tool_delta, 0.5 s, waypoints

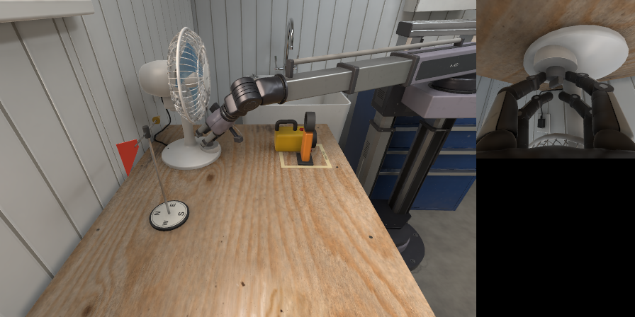R -124 390 734, -56 72 41, -59 0 -81, 25, tips 18 -20 147, 18 21 146, -18 12 144, -18 -12 144. Camera 1314, -2 55 83, 100 4 0

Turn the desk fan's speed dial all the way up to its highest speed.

R500501500499499498505t500498500i500502500m500505501r500495501
